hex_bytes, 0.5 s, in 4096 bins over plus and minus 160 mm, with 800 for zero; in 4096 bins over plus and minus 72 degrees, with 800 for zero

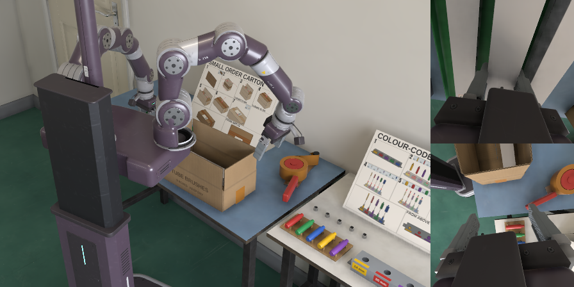R 175 982 1500, -27 93 23, 66 1 75, 94. L -285 1191 2028, 0 100 0, 73 0 -69, 48. Base. Camera 2014, 0 54 84, 100 0 0

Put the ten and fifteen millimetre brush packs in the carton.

8007FF8008008008000037C98F4324800804952839800800800
